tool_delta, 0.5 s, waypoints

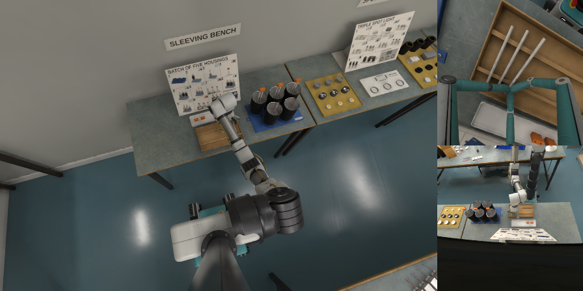R 45 1165 576, 0 100 0, -97 0 -24, 0, tips 0 -7 166, 5 4 167, -5 3 168. Base. Camera 1158, 0 93 36, 100 0 0

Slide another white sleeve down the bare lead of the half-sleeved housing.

R501390406501441506499t500503499i496497497m503497497 B500500500
